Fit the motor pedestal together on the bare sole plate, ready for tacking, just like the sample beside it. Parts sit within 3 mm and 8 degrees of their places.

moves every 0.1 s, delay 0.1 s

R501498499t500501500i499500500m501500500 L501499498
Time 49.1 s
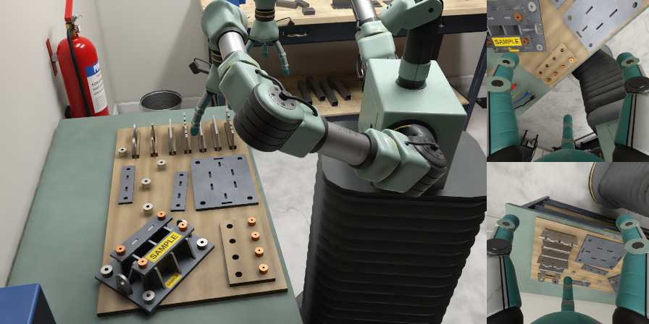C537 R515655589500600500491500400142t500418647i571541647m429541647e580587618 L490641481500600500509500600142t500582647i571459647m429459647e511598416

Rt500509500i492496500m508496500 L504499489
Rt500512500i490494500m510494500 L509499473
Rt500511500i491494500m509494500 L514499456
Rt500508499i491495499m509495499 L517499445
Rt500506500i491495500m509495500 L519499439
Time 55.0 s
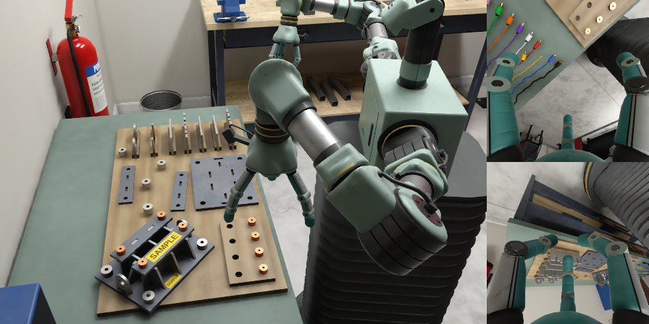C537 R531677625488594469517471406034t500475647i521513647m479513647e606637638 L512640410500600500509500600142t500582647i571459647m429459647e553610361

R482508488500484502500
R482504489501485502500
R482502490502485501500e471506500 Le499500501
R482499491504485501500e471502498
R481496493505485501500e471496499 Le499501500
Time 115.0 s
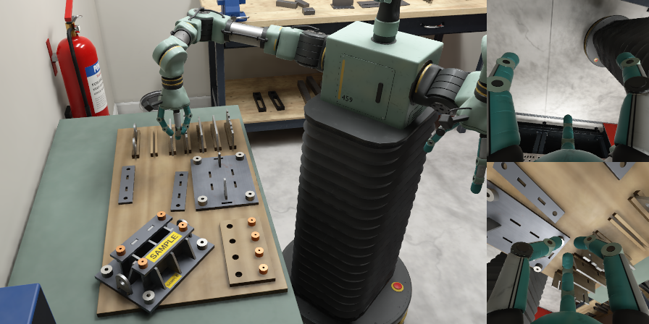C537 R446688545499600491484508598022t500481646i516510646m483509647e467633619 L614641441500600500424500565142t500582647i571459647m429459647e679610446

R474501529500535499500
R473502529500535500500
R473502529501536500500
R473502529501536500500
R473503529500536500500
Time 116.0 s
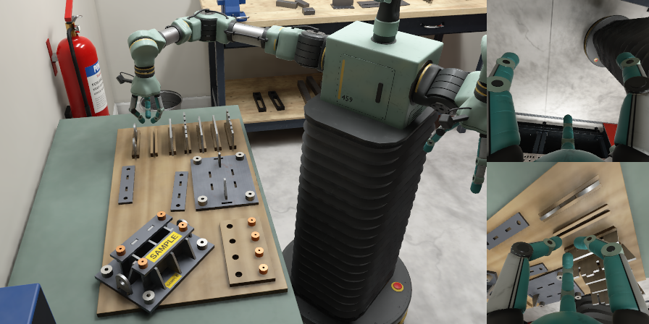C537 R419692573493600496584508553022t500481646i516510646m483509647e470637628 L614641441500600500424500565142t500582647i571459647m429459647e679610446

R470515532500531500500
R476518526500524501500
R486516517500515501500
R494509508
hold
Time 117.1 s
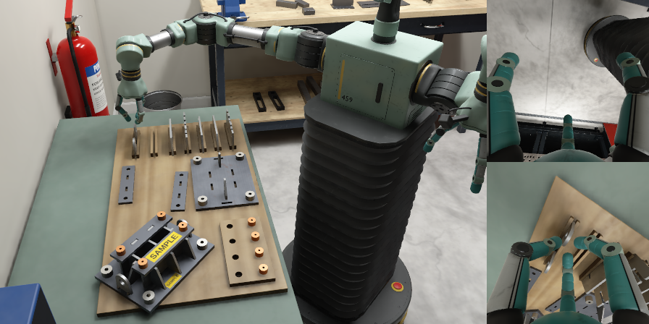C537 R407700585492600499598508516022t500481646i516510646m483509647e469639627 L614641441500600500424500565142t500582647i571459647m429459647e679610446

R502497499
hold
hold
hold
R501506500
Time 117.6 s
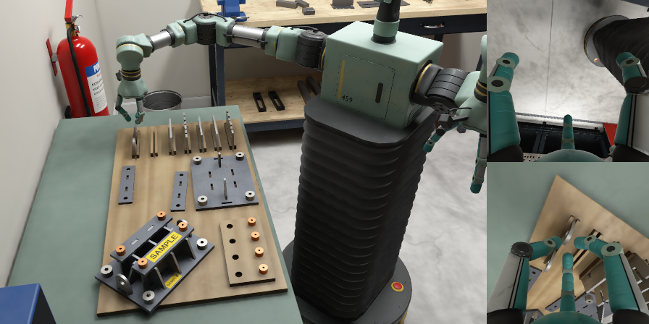C537 R408700584492600499598508516022t500481646i516510646m483509647e469639627 L614641441500600500424500565142t500582647i571459647m429459647e679610446

R501513500
R501516500
R501514501
R501509501
R502505501
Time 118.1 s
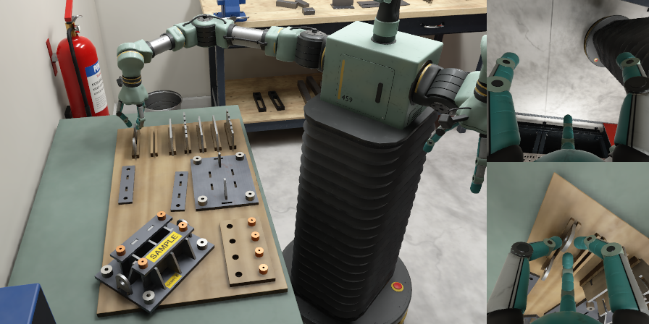C537 R408706584492600499598508516022t500481646i516510646m483509647e469641627 L614641441500600500424500565142t500582647i571459647m429459647e679610446

hold
hold
R501498500
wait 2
Rt500505500i497498500m504498500
hold
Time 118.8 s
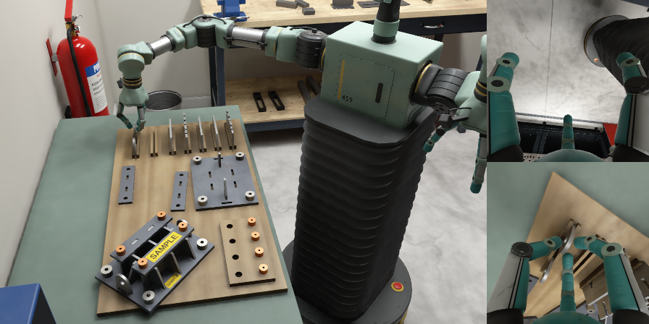C537 R408707584492600499598508516020t500482646i515510646m484509647e469641627 L614641441500600500424500565142t500582647i571459647m429459647e679610446

Rt500505500i497498500m504498500
Rt500504500i497498500m504498500
Ri497498500
Rt500510495i488493493m513492492
Rt500519488i477486483m524486482
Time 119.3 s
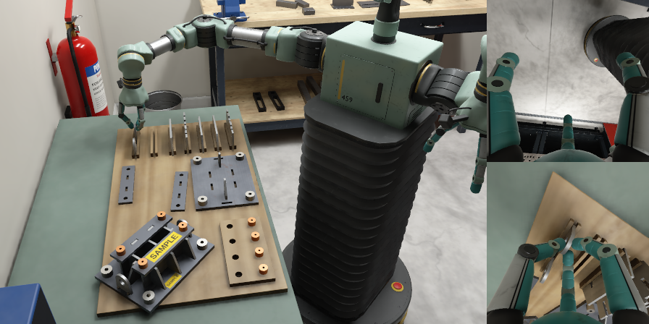C537 R408707584492600499598508516007t500488647i510507645m491506646e469641627 L614641441500600500424500565142t500582647i571459647m429459647e679610446

Rt500521486i478486482m523485481
R501495500t500518489i483488487m518487486
R501489500t500518489i482487486m518487486
R503480500t500519488i481487485m519486484
R505471499500499500500
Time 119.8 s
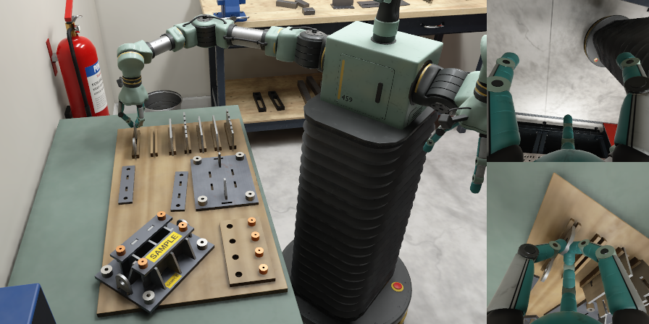C537 R408704584492600499598508516002t500490645i506506643m495506643e469640627 L614641441500600500424500565142t500582647i571459647m429459647e679610446

R514465495500494500500
R527464488500487500500
R539468483500479500500
R544474481500475500500
R545481480500473500500
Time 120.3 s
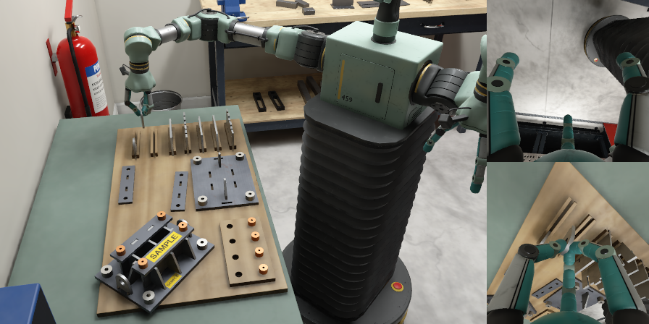C537 R418691580492600497594508534002t500490645i506506643m495506643e471638631 L614641441500600500424500565142t500582647i571459647m429459647e679610446

R544486480500472499500
R543489481500472499500
R541491482500472499500
R541494482500472500500
R540495483500472500500
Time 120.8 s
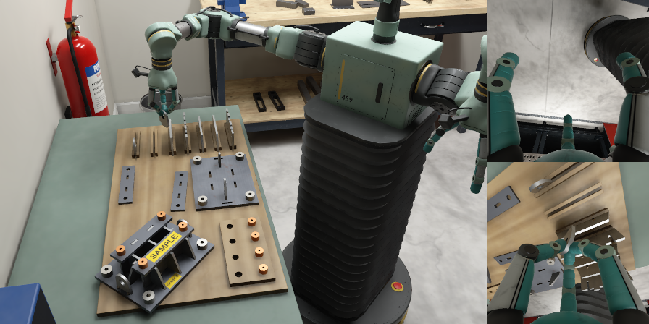C537 R439686570494600494567508574002t500490645i506506643m495506643e474637636 L614641441500600500424500565142t500582647i571459647m429459647e678610446

R540497483500472499500
R540498482500472499500
R541501481500472499500
R542503481499472500500e497494492
R543506481500472500500
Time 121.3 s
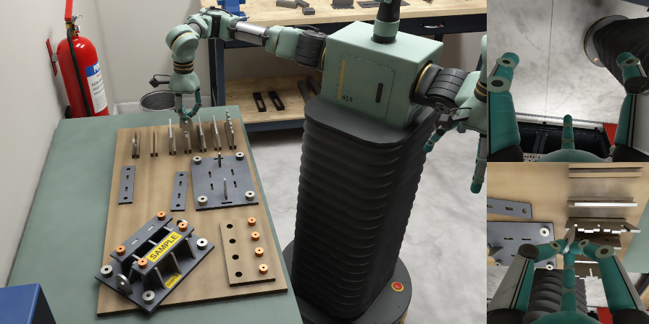C537 R456686562497600493532508595002t500490645i506506643m495506643e473637635 L614641441500600500424500565142t500582647i571459647m429459647e678610446

R544509481500473500500
R544517481500474499500
R541525482499477499500
R533531486499482499500
R520532492
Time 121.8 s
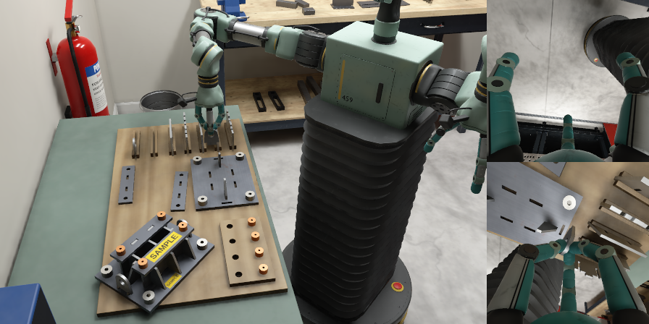C537 R477696552500600492489508599002t500490645i506506643m495506643e470636627 L614641441500600500424500565142t500582647i571459647m429459647e678610446

R509526497500496500500
R503514500
hold
hold
hold
hold
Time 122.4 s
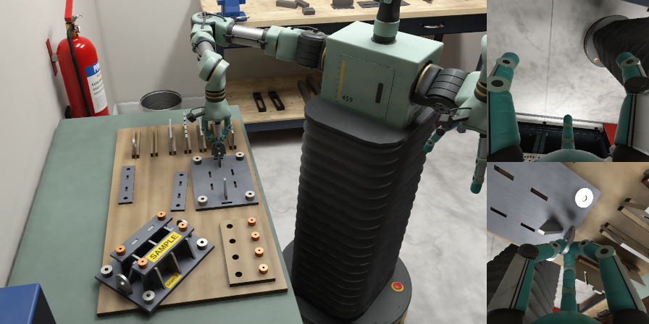C537 R479703551501600492485508599002t500490645i506506643m495506643e469638625 L614641441500600500424500565142t500582647i571459647m429459647e679610446

hold
hold
R500499501
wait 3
R501500501500499501500
R502501500500499503500
R502502500
R501503500
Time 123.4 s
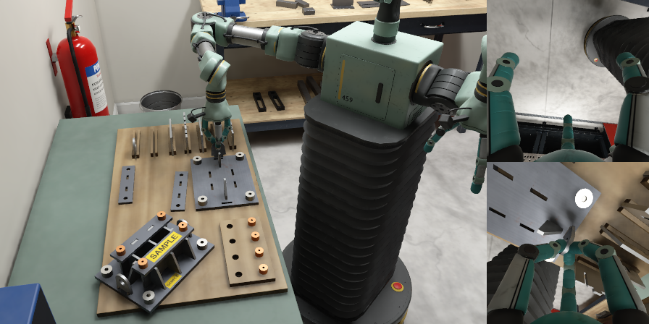C537 R479704551499600493484507598002t500490645i506506643m495506643e469638625 L614641441500600500424500565142t500582647i571459647m429459647e679610446

R501505501
R501506501
R501507501
R500506501
R500504500
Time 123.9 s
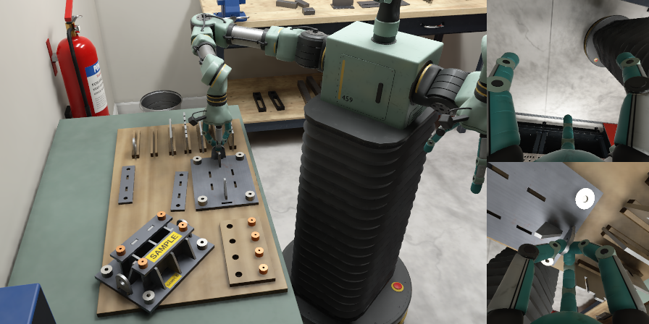C537 R479707551498600493484507598002t500490645i506506643m495506643e468639625 L614641441500600500424500565142t500582647i571459647m429459647e679610446

hold
R501499501t500519489i485488488m517487486
Rt500518489i486488488
hold
Rt500514493i489491492m513490491
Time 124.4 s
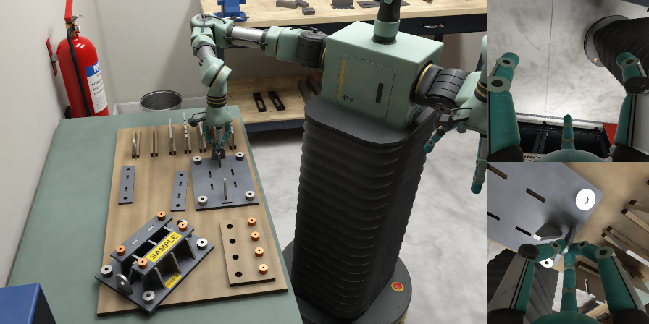C537 R479707551498600492484507598000t500489646i503506642m496506643e468640625 L614641441500600500424500565142t500582647i571459647m429459647e679610446

Rt500505498i496497498m504496498
Rt500499500i501500500m499500500
Rt500498500i502501500m498501500
Rt500497499i503501499m497501499
Rt500497499i502501499m498501499
Ri501501500
Rt500498500i503501501m497501501
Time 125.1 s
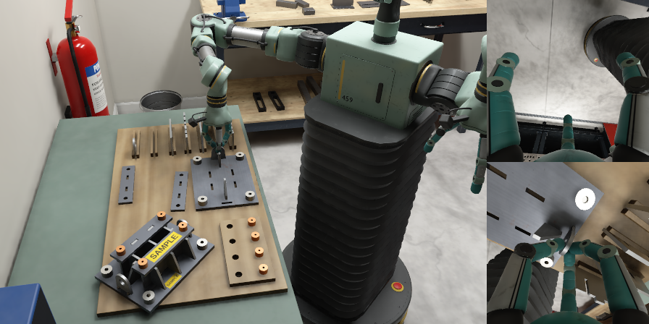C537 R479707551498600493484507598007t500485645i506507642m493507643e468640625 L614641441500600500424500565142t500582647i571459647m429459647e678610446

R501497500t500498501i506501503m495501502
R501489501t500498501i507501503m494501502
R498479501500501500500t500498501i506501503m494501502
R488470503500507500500i504501502
R476467505500514500500
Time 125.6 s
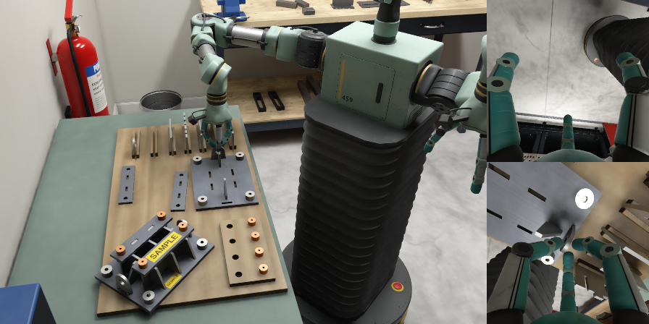C537 R478703551498600493485507599018t500482646i514509645m486509645e469638626 L614641441500600500424500565142t500582647i571459647m429459647e679610446

R462471507500523500500i502501501m499501501
R452477509500531499500
R448484509500535499500
R449488509500536500500
R451493509500536500500
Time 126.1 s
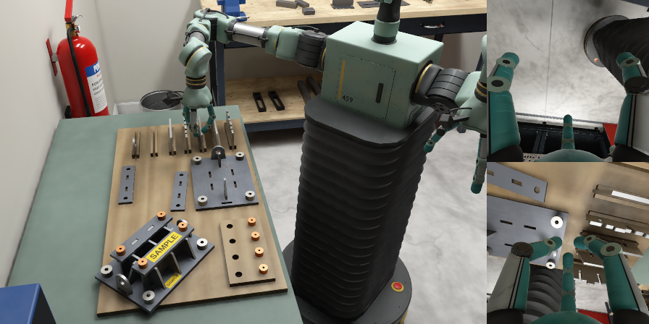C537 R459692555497600493527507596021t500482646i516510647m484510647e470636628 L614641441500600500424500565142t500582647i571459647m429459647e679610446

R453495509500536500500e497496492
R453498508500536500500e496495490
R453499508499536501500
R452502508499536501500
R450504509499536501500
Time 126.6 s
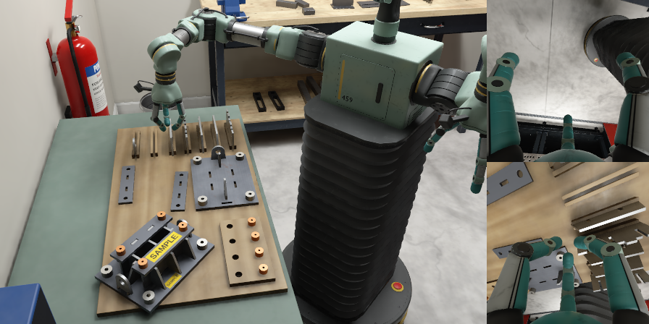C537 R436691558494600496576507565022t500482646i516510647m484510647e469635625 L614641441500600500424500565142t500582647i571459647m429459647e679610446

R449509509500535501500
R449513509500533501500
R459518507500525501500
R472520505500517501500
R486514503500508501500
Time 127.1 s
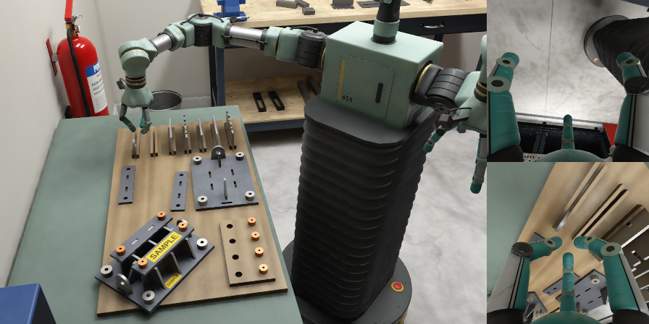C537 R415696562493600498597507523022t500482646i516510647m484510647e466637616 L614641441500600500424500565142t500582647i571459647m429459647e679610446

hold
hold
hold
hold
hold
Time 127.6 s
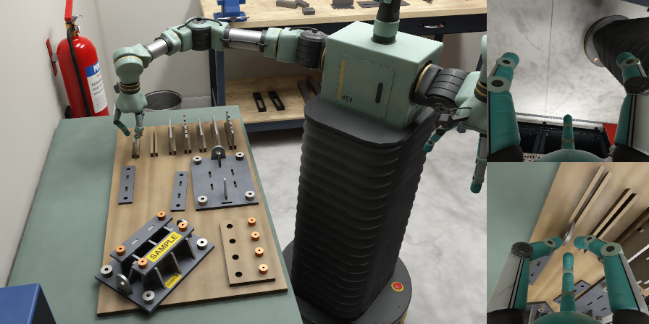C537 R411700562492600499598508516022t500482646i516510647m484510647e465638614 L614641441500600500424500565142t500582647i571459647m429459647e679610446

hold
R501506500
R501513500500501500500
R501516500
R501513500
R501509500
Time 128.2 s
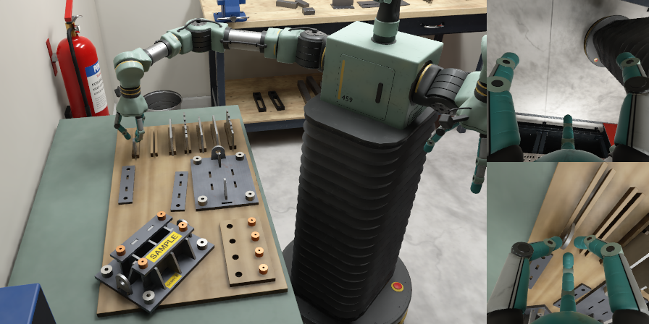C537 R411704562492600499599508515022t500482646i516510647m484510647e465640614 L614641441500600500424500565142t500582647i571459647m429459647e679610446

R501505500
hold
hold
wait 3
Rt500505500i496497500m504497500
hold
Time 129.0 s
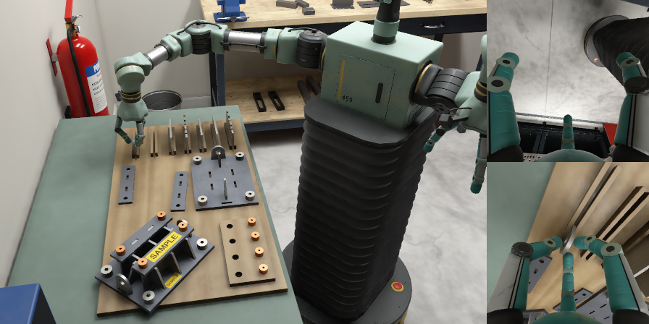C537 R411707562492600499599508515022t500482646i516510647m484510647e465641613 L614641441500600500424500565142t500582647i571459647m429459647e679610446

Rt500505500i496497500m504497500
Rt500502499i496498498m504498498
Rt500511494i485491491m515491491
Rt500520488i475485482m525485482
R501495500t500525484i474484478m526484478
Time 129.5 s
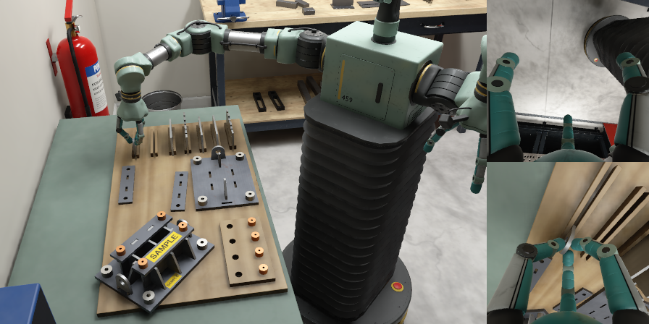C537 R411707562492600499599508515003t500488646i506505644m494505644e465641613 L614641441500600500424500565142t500582647i571459647m429459647e679610446

R501490500i476485479m524485479
R502481500t500523485m523485480
R503474499500499500500t500522486i477485480m522485481
R510468493500496500500i478485481
R521468484500490500500t500521487i480486483m519486484
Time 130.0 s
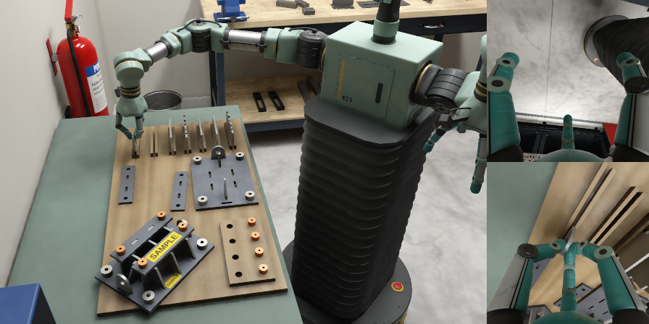C537 R411702562492600499599508515000t500489645i504505643m497505642e465639614 L614641441500600500424500565142t500582647i571459647m429459647e679610446

R532470475500485500500m518486484
R540474469500480500500
R544479465500476500500t500520488i481486484m518487485
R545483463500474500500m517487485
R544487464500474500500i481487484e497491484
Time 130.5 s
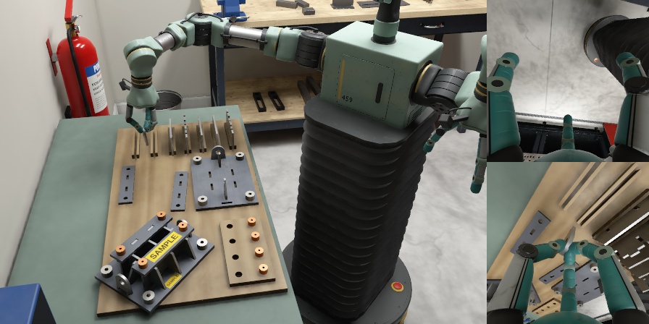C537 R427689549493600497590508543000t500489645i504505643m497505642e465633612 L614641441500600500424500565142t500582647i571459647m429459647e679610446

R543490465500473500500m517487486e497491482
R542493466500473499500i482487485e497491480
R541494467500473499500t500519488m516487486
R541495467499474499500
R541496468499474500500
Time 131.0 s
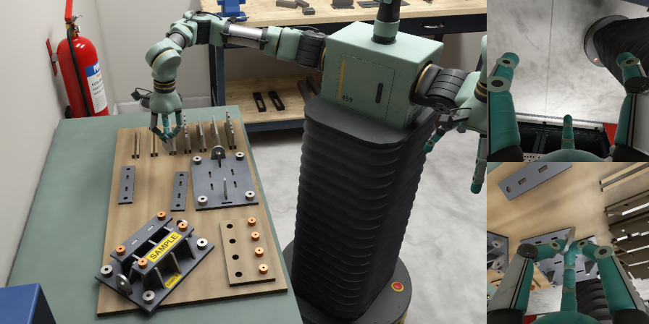C537 R446686532495600494564508577000t500489645i504505643m497505642e464630604 L614641441500600500424500565142t500582647i571459647m429459647e679610446

R541499468500473500500
R541500467500473500500
R542502466500473500500
R543504465499474499500
R543508464500474499500
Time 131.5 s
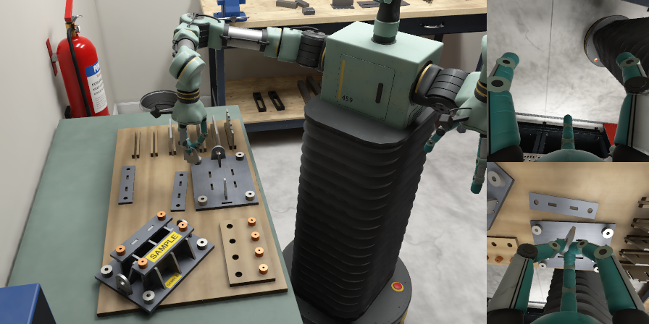C537 R466686516497600493526508596000t500489645i504505643m497505642e463628589 L614641441500600500424500565142t500582647i571459647m429459647e679610446

R544512464500475500500
R542518466499477500500
R538525470499481500500
R528529478499486500500
R516530488500492500500
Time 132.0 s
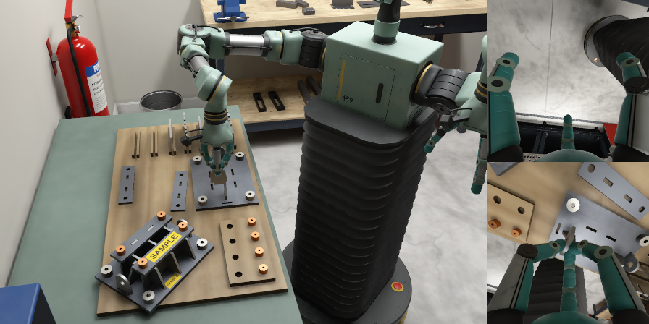C537 R485695500500600492490508599000t500489645i504505643m497505642e464632571 L615641440500600500424500565142t500582647i571459647m429459647e679610446

R506523496
R502512501
hold
R500499502499500500500
hold
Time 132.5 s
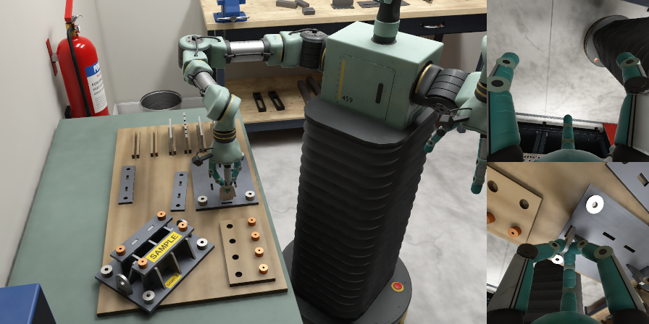C537 R488703498501600493485507599000t500489645i504505643m497505642e464636569 L615641441500600500424500565142t500582647i571459647m429459647e679610446

hold
R500500501497502501500
R499502502494503502500
R500503502494503502500
R500504502
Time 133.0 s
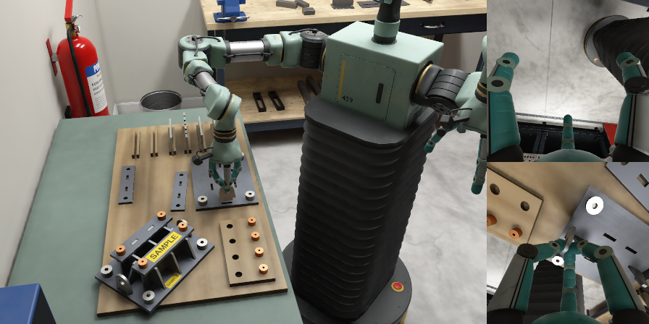C537 R487703498499599488487512598000t500489645i504505643m497505642e464638572 L615641440500600500424500565142t500582647i571459647m429459647e679610446

R500505501
R500507501
R500507501
R500506501
R500503501
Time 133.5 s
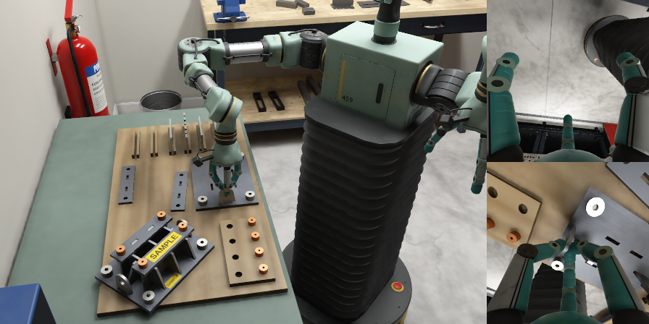C537 R487707498498599486488514598000t500489645i504505643m498505642e464640572 L615641440500600500424500565142t500582647i571459647m429459647e679610446

hold
hold
R500500502t500510495i490493493m509493494
Rt500501500i499500500m501500500
Rt500499500i501501500m499501500
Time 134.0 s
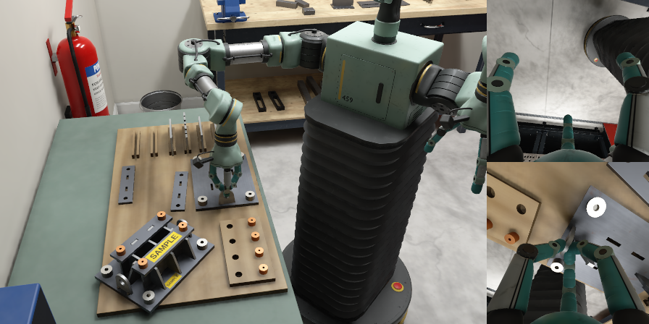C537 R487707498498599486488514598000t500488645i504505643m497505642e464640572 L615641441500600500424500565142t500582647i571459647m429459647e679610446

R500500501t500498500i502501500m498501500
Rt500497499i502501499m497501499
hold
hold
Rt500499501i504501501m496501502
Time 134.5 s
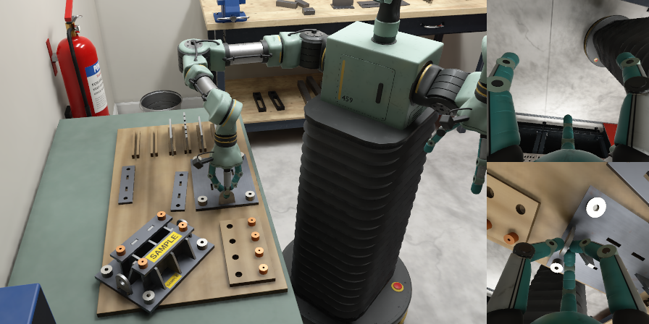C537 R487708498498599486488514598008t500484645i508507643m493507642e464640572 L615641440500600500424500565142t500582647i571459647m429459647e679610446

R500493502t500498501i506502502m494502503
R500483502t500498501i506502502m493502503
R498472507500503500500m495501502
R494464516500507500500i503501502m496501502
R488464530501513500500t500499500
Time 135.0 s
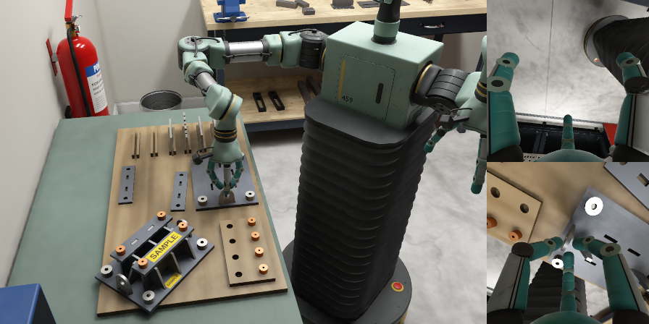C537 R487701499498599486490514599018t500482646i514509645m486509645e463635575 L615641440500600500424500565142t500582647i571459647m429459647e679610446

R483468542502519500500
R479475550502524499500
R478481552502526499500m499500500
R479486551502527499500
R480490548502527499500
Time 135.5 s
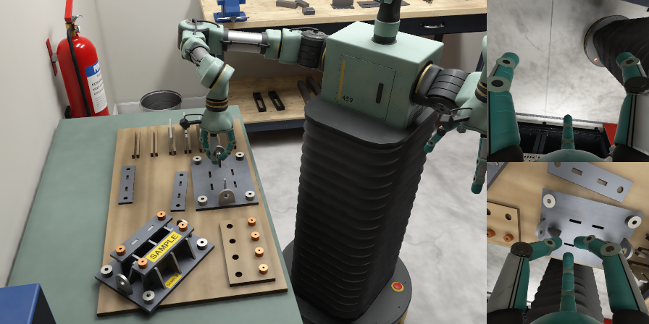C537 R478689519495599489523511597021t500481646i516510647m484509646e463631596 L615641441500600500424500565142t500582647i571459647m429459647e679610446

R481493547502528499500
R481496546502528498500
R481497546502527498500
R481498546502527498500
R481500547501527498500
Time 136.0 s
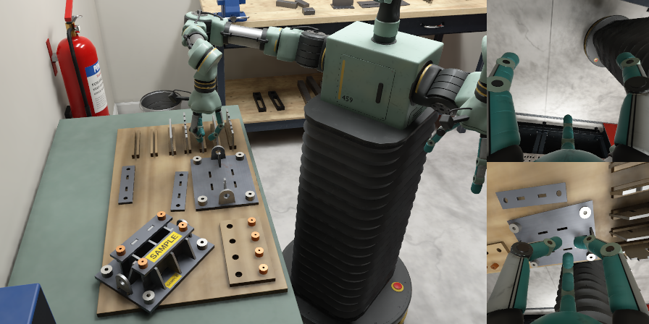C537 R469687539494600494559508580021t500481646i516510647m484509646e465632612 L615641441500600500424500565142t500582647i571459647m429459647e679610446

R480501547501528498500
R480503548501528498500
R479504549501528499500
R479508551501527499500
R478512552501526498500
